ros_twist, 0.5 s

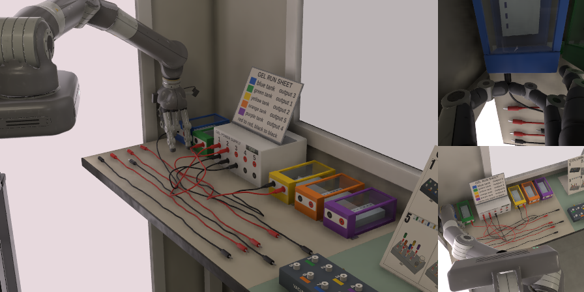R 413 609 821, -7 12 -99, 31 -94 -13, 0, tips 0 -16 159, 30 95 176, 0 6 160, -30 106 172. Base. Camera 293 -1493 1590, 13 92 -36, 99 -14 -1

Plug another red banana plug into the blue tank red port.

twist: {linear: {x: 0.000, y: 0.000, z: 0.000}, angular: {x: 0.00, y: 0.00, z: 0.00}}
gripper: {position: 0.016}
thumb: {thumb_x: 0.000, thumb_y: -0.007, thumb_z: -0.002}
index: {index_x: 0.000, index_y: 0.033, index_z: -0.019}
middle: {middle_x: 0.000, middle_y: 0.022, middle_z: 0.000}
ring: {ring_x: 0.000, ring_y: 0.026, ring_z: -0.020}
cmd_vel: {linear: {x: 0.000, y: 0.000}, angular: {z: 0.000}}
